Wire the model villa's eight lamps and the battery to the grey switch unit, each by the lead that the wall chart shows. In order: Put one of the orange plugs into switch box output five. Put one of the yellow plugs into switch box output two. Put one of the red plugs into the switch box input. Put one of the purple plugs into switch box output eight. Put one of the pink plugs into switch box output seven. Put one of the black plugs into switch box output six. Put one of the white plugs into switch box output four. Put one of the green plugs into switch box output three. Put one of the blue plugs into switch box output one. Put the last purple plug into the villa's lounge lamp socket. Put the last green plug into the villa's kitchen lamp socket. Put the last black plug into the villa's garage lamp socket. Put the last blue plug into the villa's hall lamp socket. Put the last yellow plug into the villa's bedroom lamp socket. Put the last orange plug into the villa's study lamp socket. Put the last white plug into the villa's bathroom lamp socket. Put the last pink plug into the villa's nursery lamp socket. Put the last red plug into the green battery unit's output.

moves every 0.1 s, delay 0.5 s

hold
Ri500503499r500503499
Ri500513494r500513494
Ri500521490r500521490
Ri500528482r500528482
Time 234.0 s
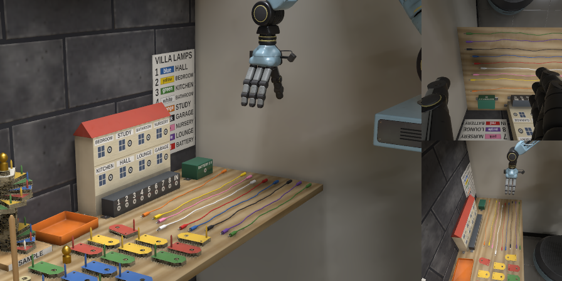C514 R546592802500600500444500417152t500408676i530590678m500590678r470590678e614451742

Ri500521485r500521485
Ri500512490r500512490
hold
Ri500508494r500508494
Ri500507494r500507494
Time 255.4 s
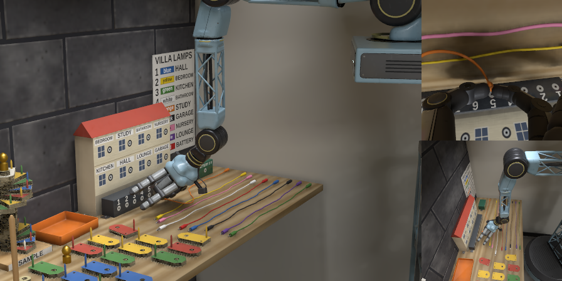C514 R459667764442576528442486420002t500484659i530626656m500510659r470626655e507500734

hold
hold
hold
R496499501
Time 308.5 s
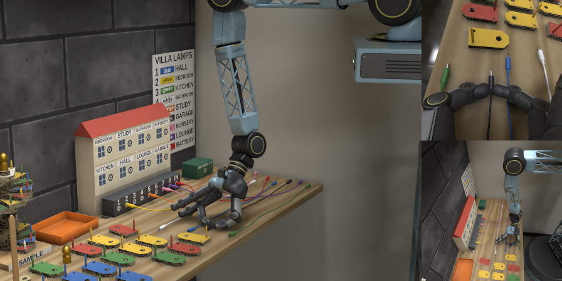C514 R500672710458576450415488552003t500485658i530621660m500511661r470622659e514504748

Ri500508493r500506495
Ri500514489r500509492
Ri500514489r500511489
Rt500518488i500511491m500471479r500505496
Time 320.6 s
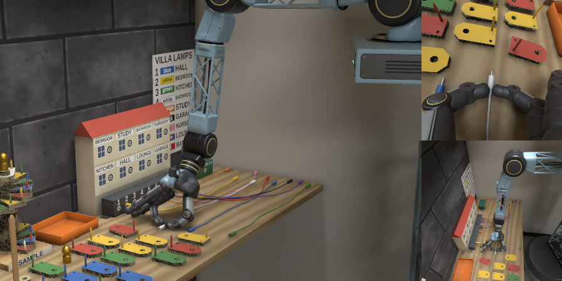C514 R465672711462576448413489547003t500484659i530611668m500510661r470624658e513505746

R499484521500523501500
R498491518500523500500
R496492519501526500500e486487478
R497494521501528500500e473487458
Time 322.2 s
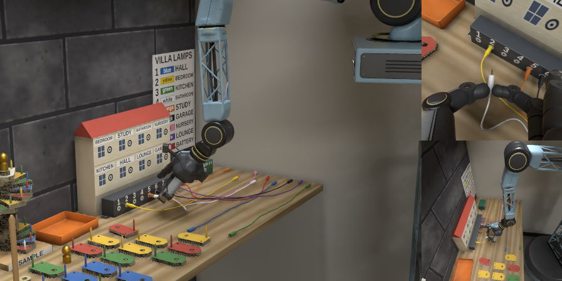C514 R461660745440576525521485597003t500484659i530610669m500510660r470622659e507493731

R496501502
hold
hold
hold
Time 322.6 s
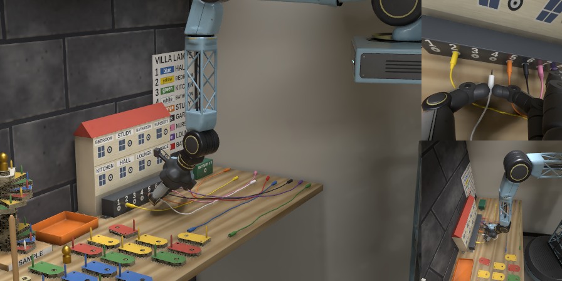C514 R457667755452576544551483585003t500484659i530610669m500510660r470622659e503499722

R495500502
R491500503
R491500504
R494500504
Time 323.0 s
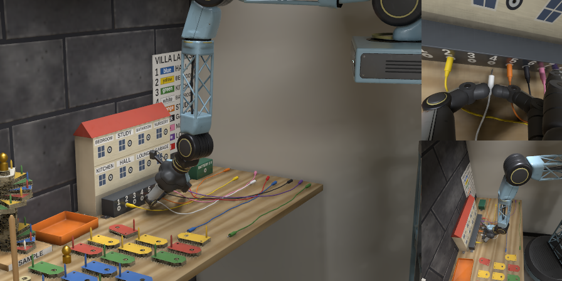C514 R455667755452576545552483584003t500484659i530610669m500510660r470622659e502500721

R496499504
R496499504
hold
hold
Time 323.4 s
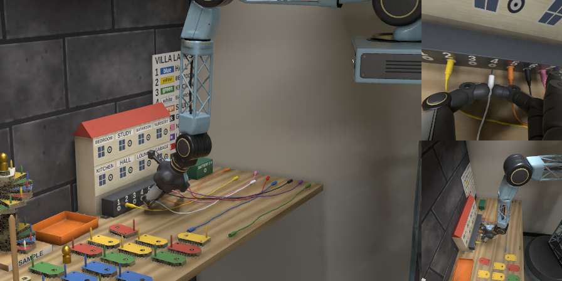C514 R453667756452576545552483584003t500484659i530610669m500510660r470622659e502500721

hold
R497499504
R495499506
R493498507
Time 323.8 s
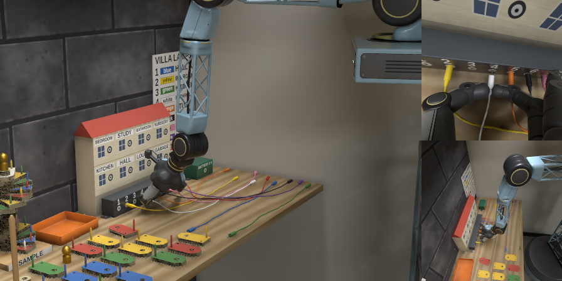C514 R452667757452576545551483584003t500484659i530610669m500510660r470622659e502500721

R493499506
R492499506
R491499507
R491499507i500506495r500499501
hold
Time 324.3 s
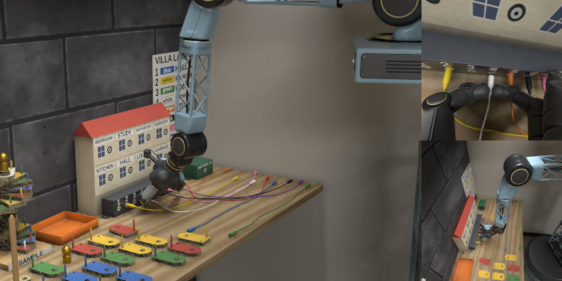C514 R451667758452576544551483584003t500484659i530610669m500510660r470622659e502500721

hold
R498499502t500514491i500501499m500479486
R501499500t500505497i500502499m500492496
R502499500t500499500i500501500m500500501
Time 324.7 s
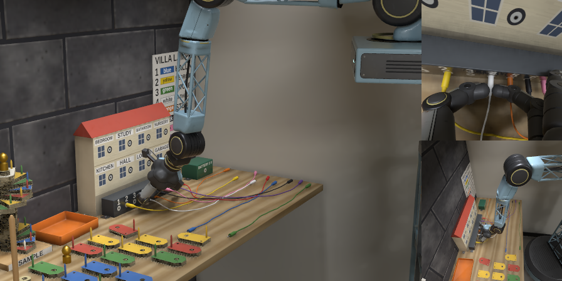C514 R449667759453576545551483584003t500484659i530610668m500510660r470622659e502501721

R502499499m500501500
R505494497t500499500
R510488494500499500500t500498500i500499500m500502500
R521480487500495500500t500496500i500505497m500505500r500501499
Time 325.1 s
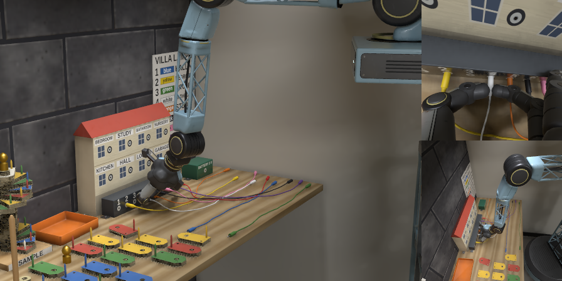C514 R449667759452576545551483584003t500484659i530609669m500510661r470621660e502501721

R532475480500489500500t500494499i500510493m500508499r500502498
R541478473499482500500t500497499i500512491r500503497
R544484470499475501500i500509493e514482528
R545491469498471501500i500505495r500505496e514491529
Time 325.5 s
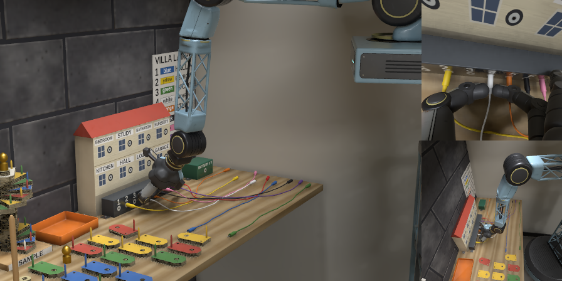C514 R451665758452576545551483584004t500483659i530610669m500511661r470621660e503498722

R545495468498470501500i500504496e514497530
R544496469498469501500e514501529
R544498468498469500500
R544500469498469500500
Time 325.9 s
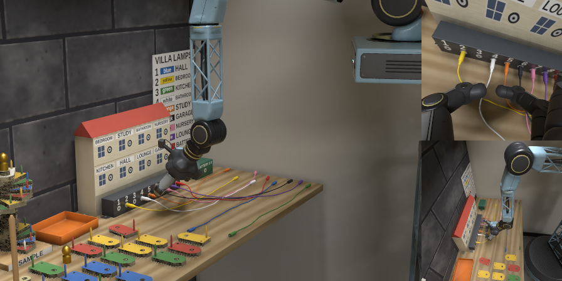C514 R468656747442576530526483595016t500479658i530621660m500518660r470621661e507488729

R544501468497469500500
R544503469497469500500e506510514
R544506469498469500500
R543509468498469499500
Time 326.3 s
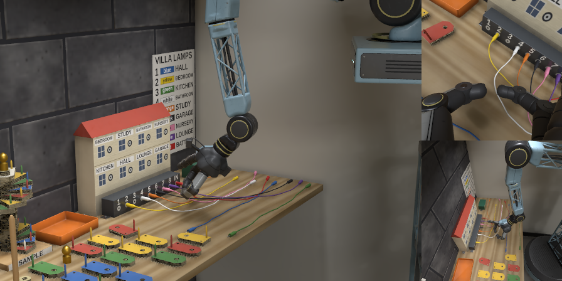C514 R484654735435576506491484598016t500479658i530624657m500519660r470625657e511487738

R542511468498469499500
R540512471498471499500e494517494
R537513474498474499500e492519490
R526510479499480499500
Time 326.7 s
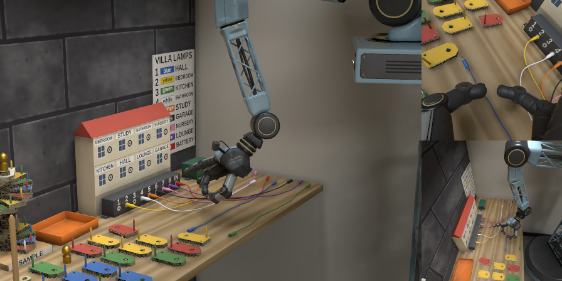C514 R501655722439576478452486586016t500479658i530624657m500519660r470625657e513491743

R517507486499487499500
R508503494
hold
R501501500500499499500
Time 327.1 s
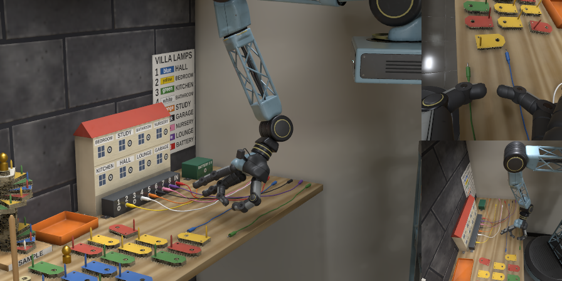C514 R517659710453576456422488562016t500479658i530624657m500519660r470625657e511498741

hold
R500500500
R499501498
R497504496
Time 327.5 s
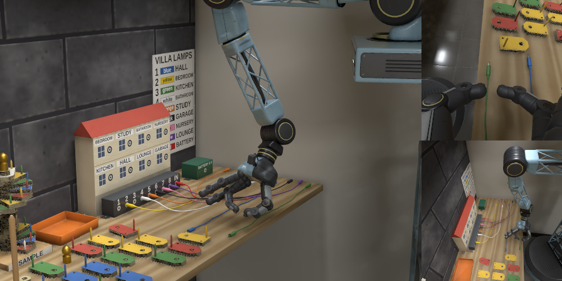C514 R522661707459576450416489553016t500479658i530624657m500519660r470625657e510500739

R495509491500501500500
R492513486
R490517483500502500500
R489519484
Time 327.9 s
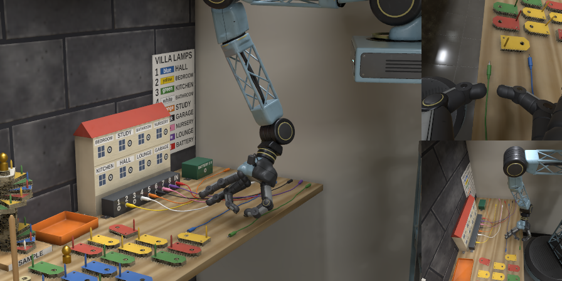C514 R522661707459576450415489552016t500479658i530624657m500519660r470625657e510500739

R493519488
R495514492
R498509496
hold
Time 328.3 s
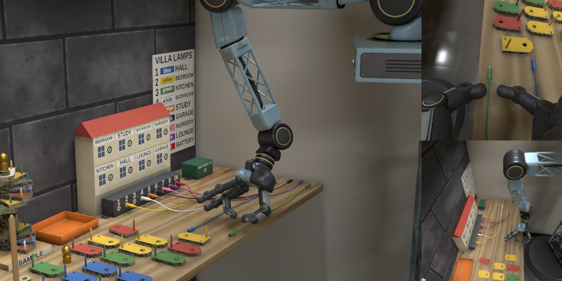C514 R519666702459576450416489553016t500479658i530624657m500519660r470625657e508505736

hold
Rt500501501m500499500
Rt500504501m500495500
hold
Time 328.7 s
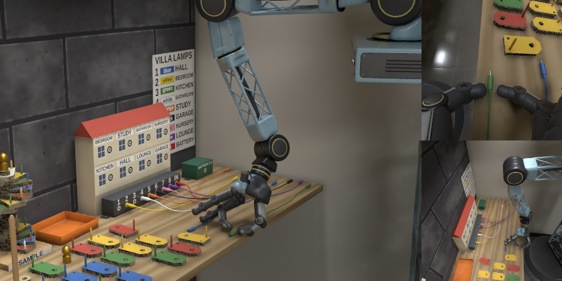C514 R517672698458576450416489554016t500480657i530624657m500519660r470625656e507510734

Rt500504501
Rt500503500m500495500
Rt500503501
Rm500495500
Rt500498500m500499500
Rt500504497i500497503m500491494r500497503
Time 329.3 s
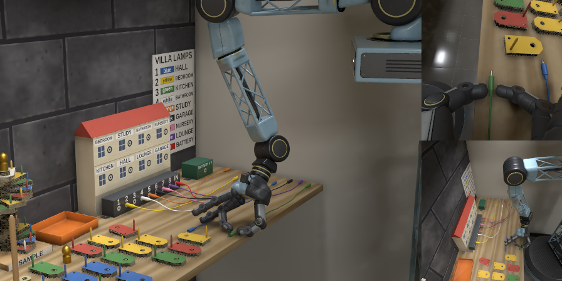C514 R517672698459576450416489554008t500483657i530624657m500515660r470625656e507510734

R499502501t500510493i500493506m500481488r500493506
Rt500516490m500475482
Ri500492506m500474482r500492507
Rt500517490i500492506r500493506
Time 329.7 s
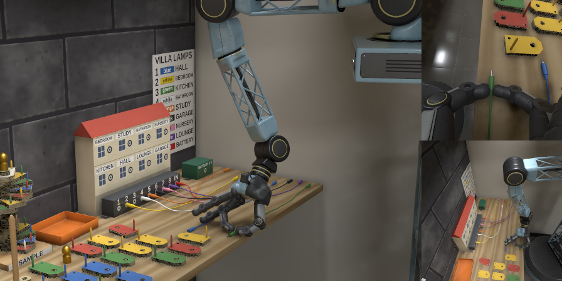C514 R517672698458576450416489554004t500485658i530624657m500512660r470625656e507510734

Ri500492506r500492506
Ri500492505m500473481r500491507
Rt500518489i500492505
Ri500514489r500504496
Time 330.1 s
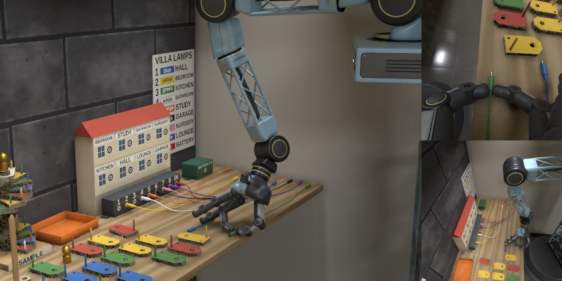C514 R517672698458576451416489554003t500484657i530618662m500511660r470623659e507510734

Ri500515489r500504496
Ri500515489r500504497
Rt500517489i500508493r500498502
Rr500498502
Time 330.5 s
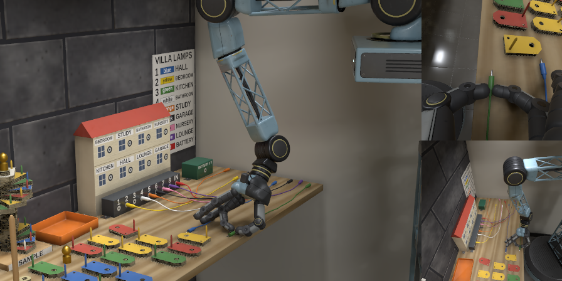C514 R517672698458576451416488554003t500484658i530609669m500511660r470621660e507510734

Rr500501500
Ri500504496r500499501
hold
Rr500499500
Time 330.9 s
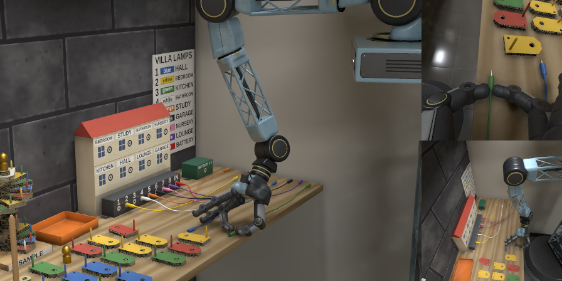C514 R517672698458576451416489554003t500485658i530623658m500511660r470625657e507510734

Rr500502498
Rr500504496
Rr500506495
hold
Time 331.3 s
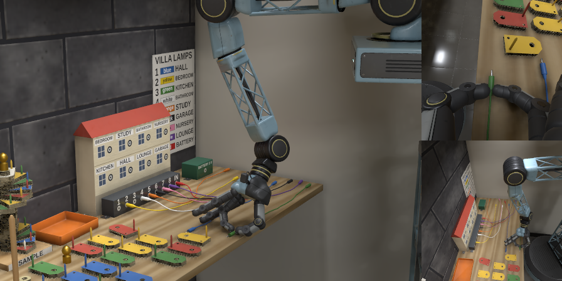C514 R517672698458576451416489554003t500485658i530624658m500511660r470624658e507510734

R500501500r500505495
R501496502
R501489505500502500500
R493478514500508500500
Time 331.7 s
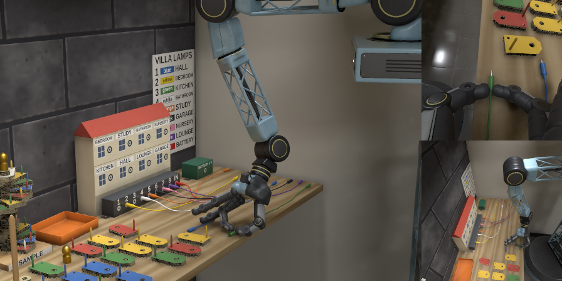C514 R517672698458576451416489554003t500485658i530625657m500511660r470624658e507510734

R484472522500515500500e506469511
R472473527499521500500e508469513
R465479528499526500500e508473512
R460484528499528500500e506477508
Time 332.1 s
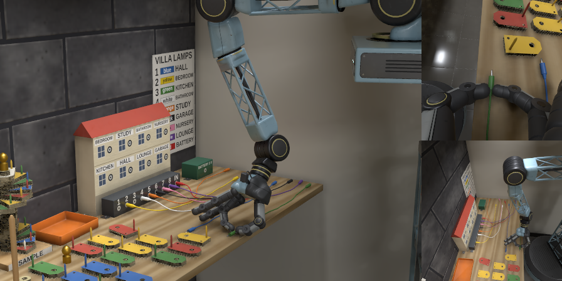C514 R517670699458576451417489554003t500485658i530625656m500511661r470629653e508508735

R459488529499529500500e504482504
R457492528499530500500
R457496529500530500500
R457499528500530500500
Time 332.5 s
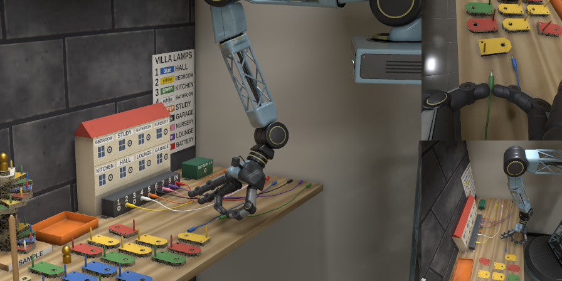C514 R505659710445576466438490578003t500485658i530625656m500511661r470629653e510497740

R457501528500530500500e494496488
R457504528499530500500e491499483
R457507528500530500500e489504479
R456511528500529500500e488508478
